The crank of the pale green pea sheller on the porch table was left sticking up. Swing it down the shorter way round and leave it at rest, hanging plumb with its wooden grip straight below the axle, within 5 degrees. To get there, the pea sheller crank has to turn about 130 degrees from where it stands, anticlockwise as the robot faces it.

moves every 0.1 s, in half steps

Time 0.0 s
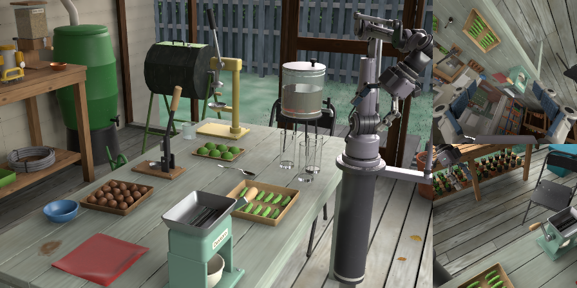C521 R600598561442581510533534412106

hold
R492502502491504499500
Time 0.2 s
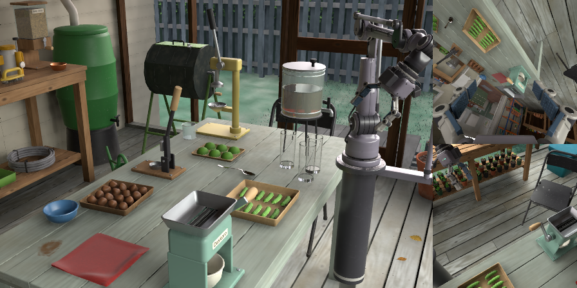C521 R600598561442581510533534412106

R480506502478512501493
R463514503461522500500
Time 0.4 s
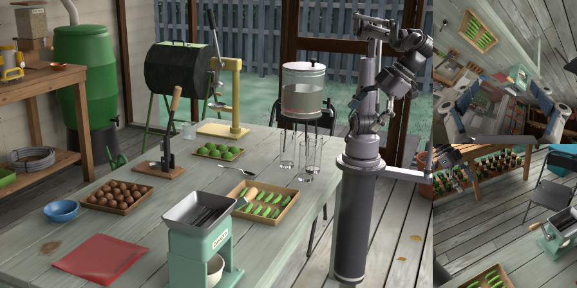C521 R597599561442582505527525407099

R446518505447530496496
R439520505437534492500
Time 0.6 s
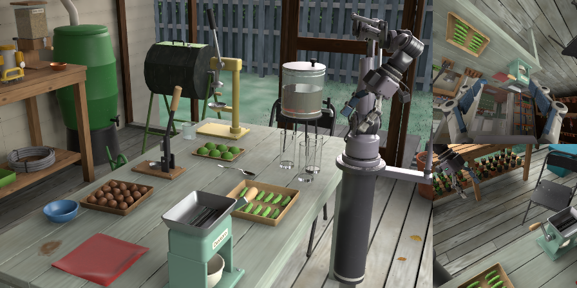C521 R591601562444583494516503401095

R439520505436536490496
R439522505437538485500
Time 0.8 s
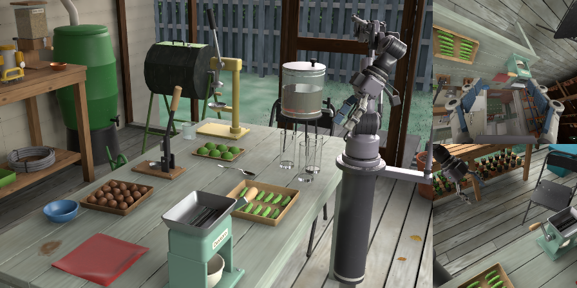C521 R584603562446582482502480402091

R439522505440538483495
R439522505441538478500
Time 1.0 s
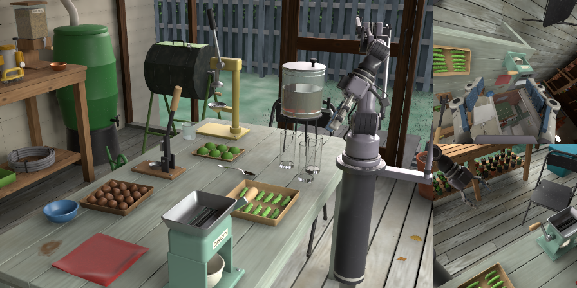C521 R578606562449581471486459410085

R440522503443538475496
R440522503446538474500
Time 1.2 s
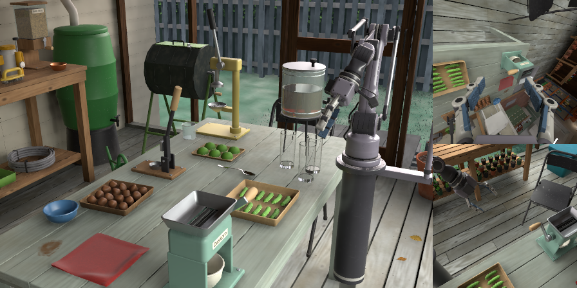C521 R571608563452579461469443423081

R438522502448538471496
R438524502450536467500
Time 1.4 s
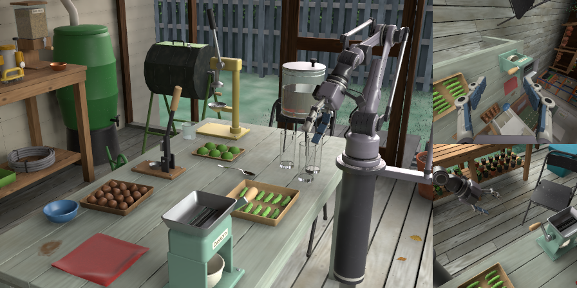C521 R565611563455576453452435441076

R439524501453536465496
R440526499454536463500
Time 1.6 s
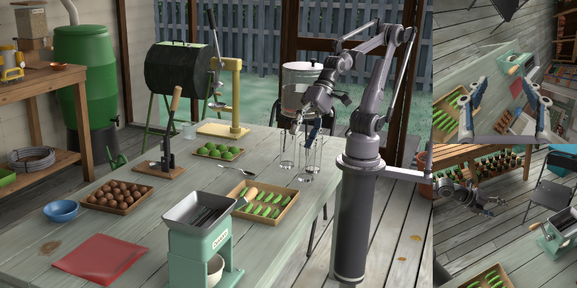C521 R560613563457574447441433455072

R441526497457536463496
R441526497459538459500
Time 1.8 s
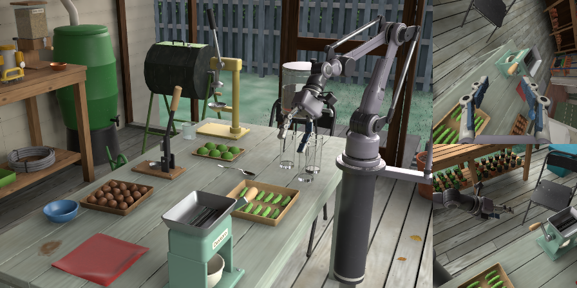C521 R552616563460569440424439480068

R442528495461538456500
R443530494464536455500
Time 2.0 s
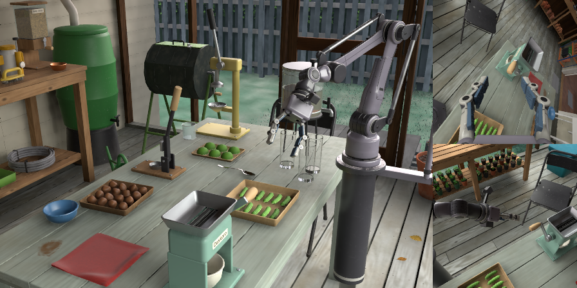C521 R545619562463567435413451500068

R445532490468536457500
R447534487471540455500
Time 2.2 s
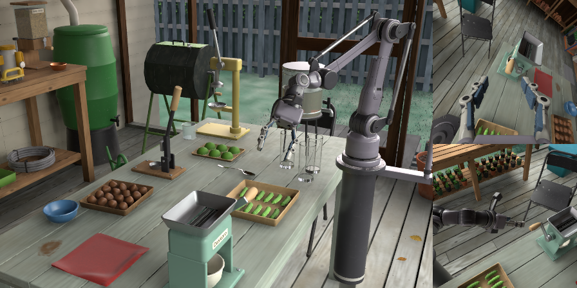C521 R539623561465565432407467517068

R448534482474542454500
R454534479478538459500
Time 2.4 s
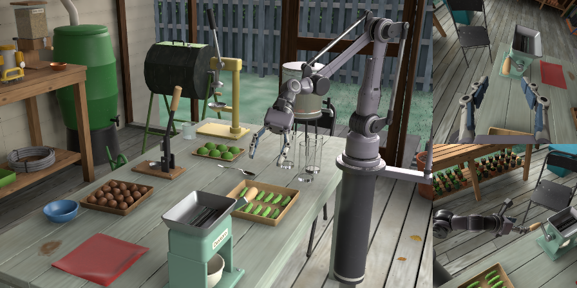C521 R534626559465564431407486534068

R466532479485530467500
R476526481490520478500
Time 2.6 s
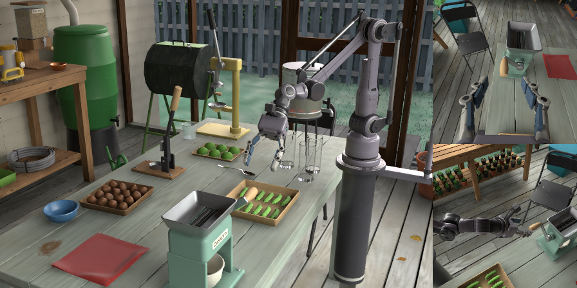C521 R530630557465564432410498543068

R485520482
R493512489
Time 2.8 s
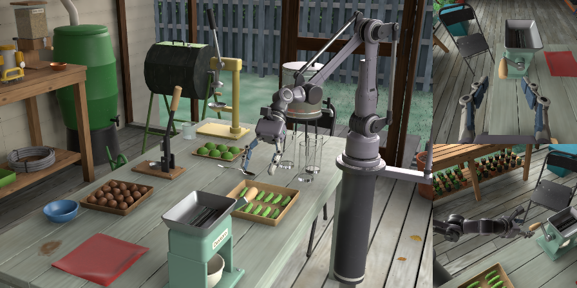C521 R529632555466564431411501545068

R498504496
hold
hold
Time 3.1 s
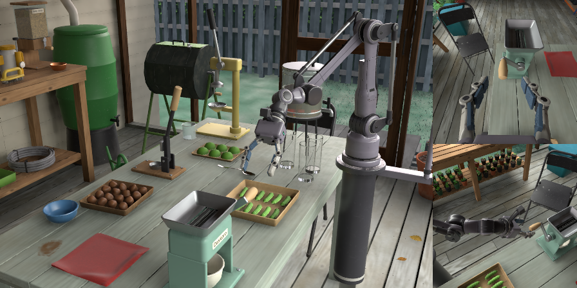C521 R529632555466564432411500545068

R496514484500500500491
R489530468500500500482
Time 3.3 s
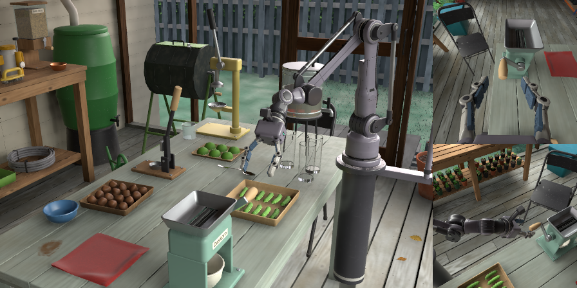C521 R529632555466564432411500545067

R484540457
R484542457500500500497
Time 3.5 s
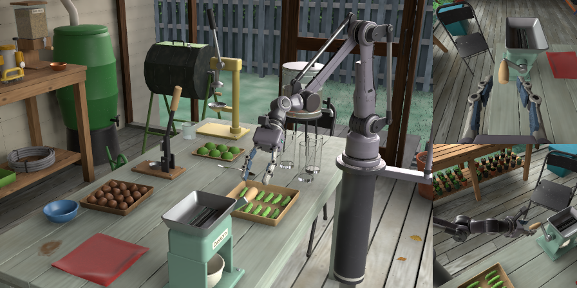C521 R527636550466564431411500545050

R487536464
R490526470
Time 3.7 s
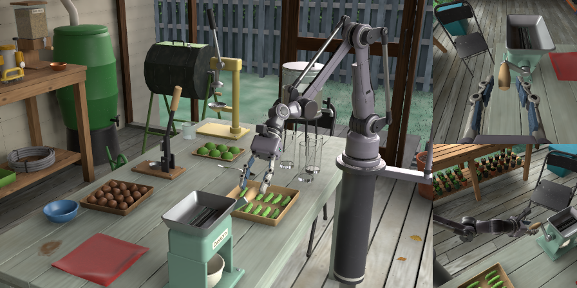C521 R525641545466564431411500545046

R492516481
R495510490
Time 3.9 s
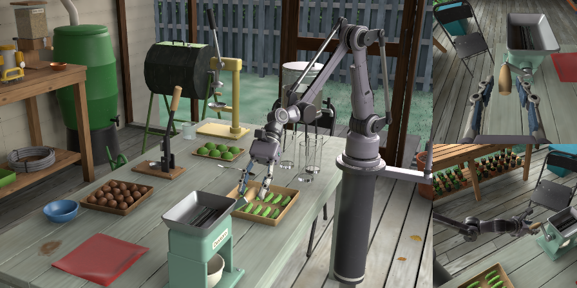C521 R524643543466564431411500545046

hold
hold
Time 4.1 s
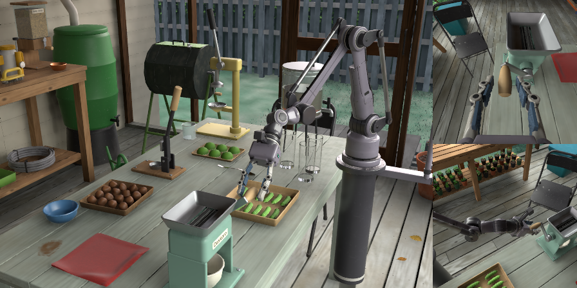C521 R524644542466564431411500545046

R500500500500500500479
hold
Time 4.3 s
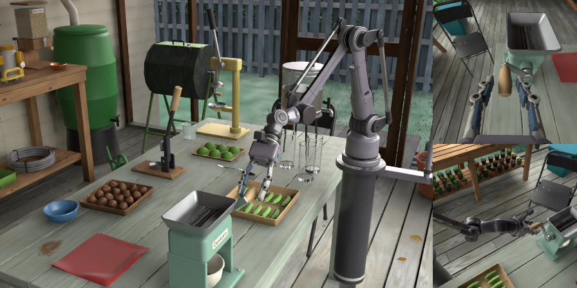C521 R524644542466564431411500545043

hold
hold
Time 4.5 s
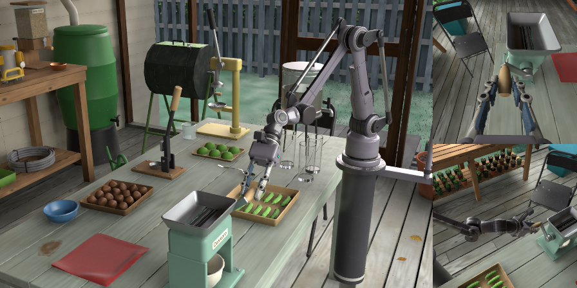C521 R524644542466564432411500545028

hold
R500500500500500500496
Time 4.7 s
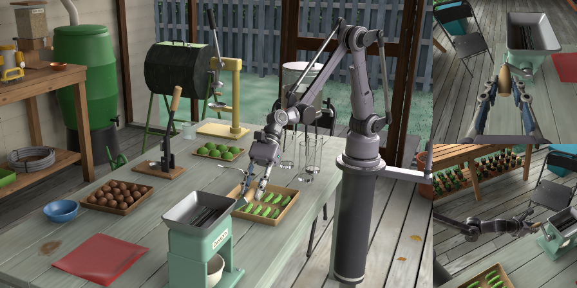C521 R524644542466564432411500545028

hold
hold
R507510497
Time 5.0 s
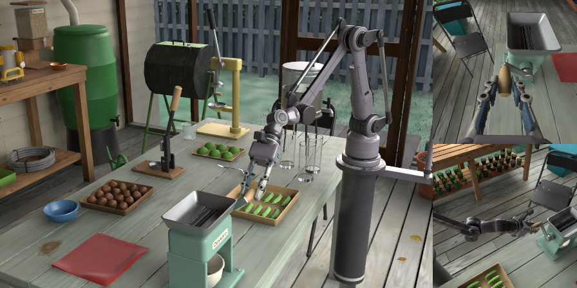C521 R524644542466564432411500545028

R514524492
R520540491
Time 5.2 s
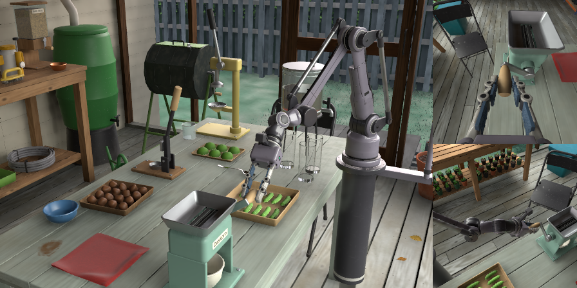C521 R525646541465564432411499545028

R520552491
R515564495
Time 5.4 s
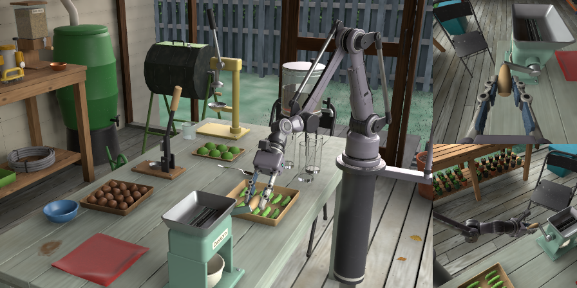C521 R527651540465564431411499545028

R505570499
R491572506
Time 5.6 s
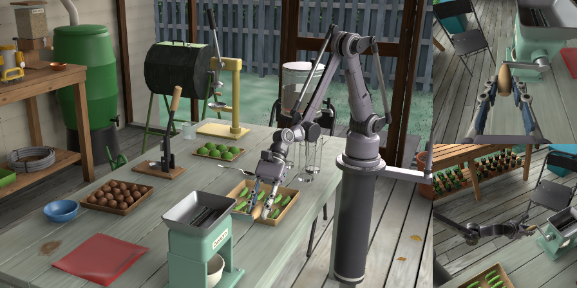C521 R528659540465564431411499545028

R479570511
R465564519
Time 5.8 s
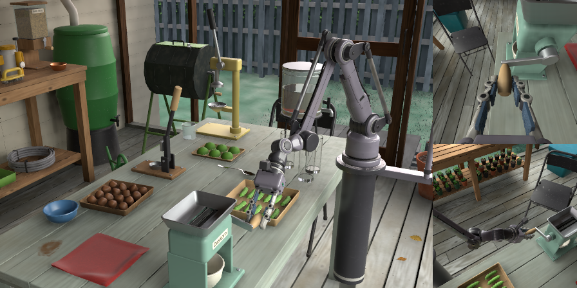C521 R528665540466564431410500545028

R454556526503502499507
R441546532500504500506
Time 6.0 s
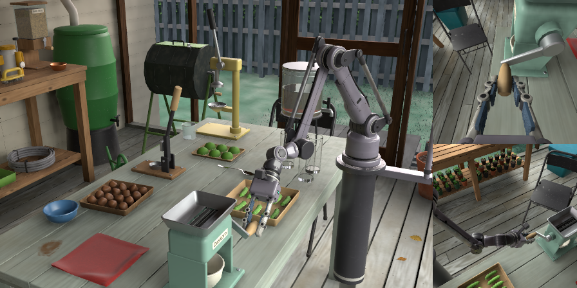C521 R524673542467565431410500544028

R434534535
R437520535
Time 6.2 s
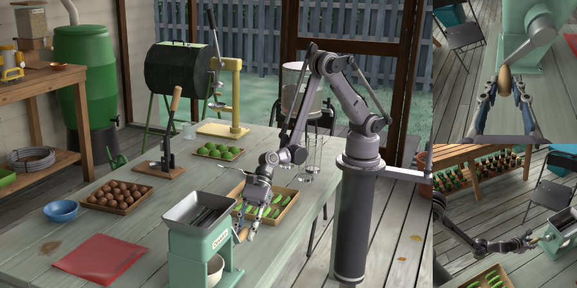C521 R519677544466564431410500544028

R445508530
R459502522
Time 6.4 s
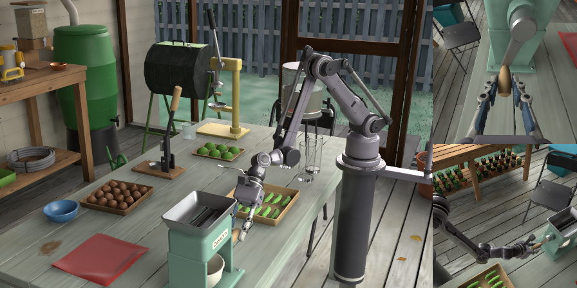C521 R512679548466564431411500545028

R471498517
R482498510
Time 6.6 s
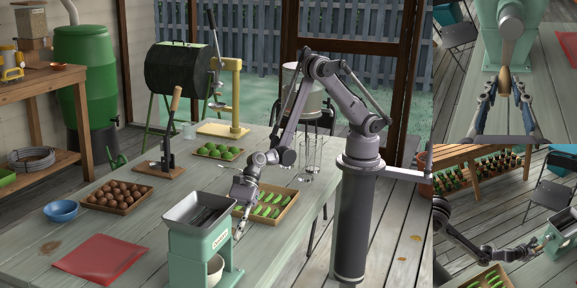C521 R510679549466564431411500545028

hold
hold
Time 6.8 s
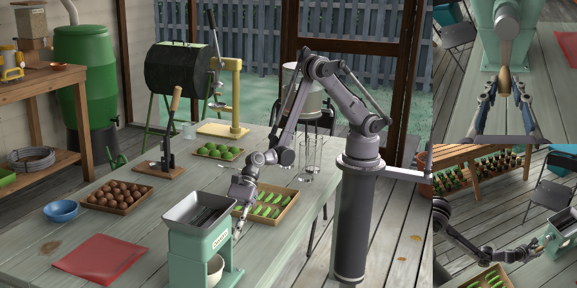C521 R509679549466564431411500545028

hold
R495498504500500500522
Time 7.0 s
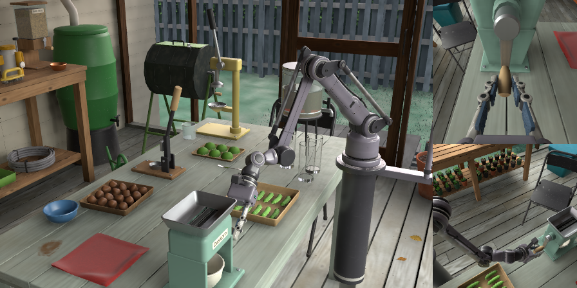C521 R509679549466564431411500545028

hold
hold
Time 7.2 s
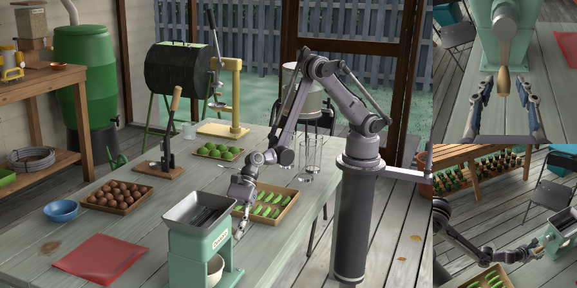C521 R508679550466564431411500545050

R500498500
R504490509500500500540
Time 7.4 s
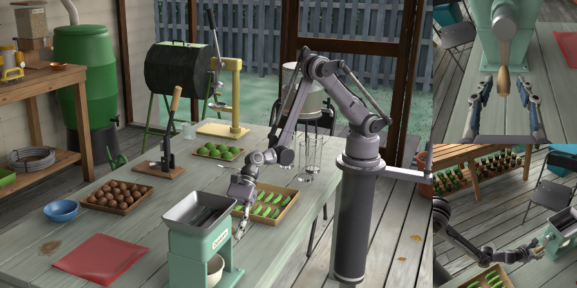C521 R509679550466564431411500545053

R512476523500500500540
R523460544500500500540
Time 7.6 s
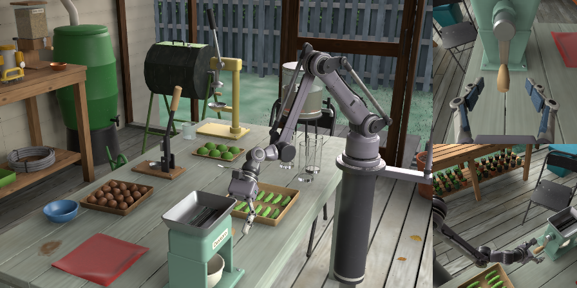C521 R510675553466564431411500545096

R533442562500500500522
R533434569
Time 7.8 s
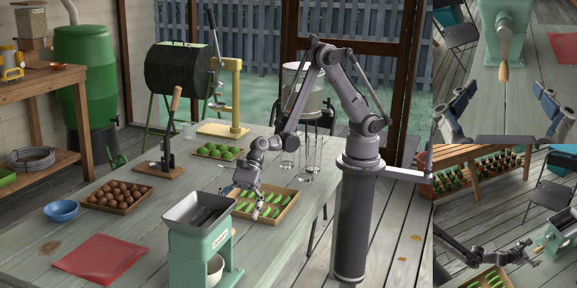C521 R514669561465564432411500545106

R532436566
R527448556
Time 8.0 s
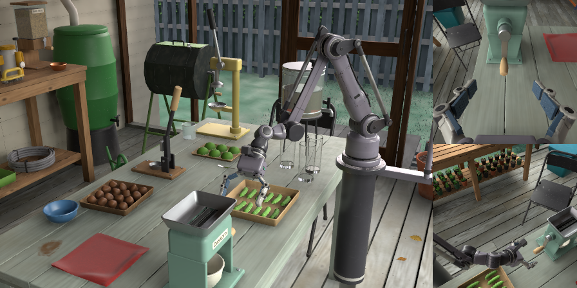C521 R517662568466564432411500545106

R522462541
R513476524
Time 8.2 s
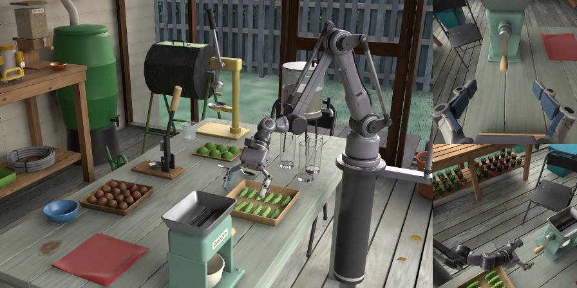C521 R520659571466564432411500545106

R505488510
hold
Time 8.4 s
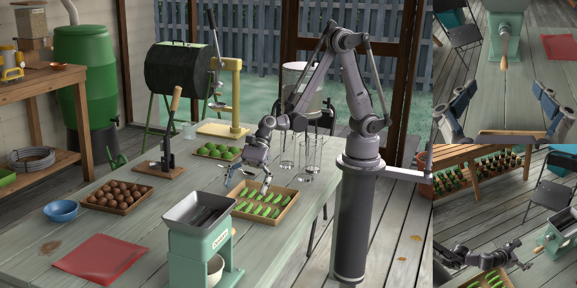C521 R520658572465564432411500545106

hold
hold
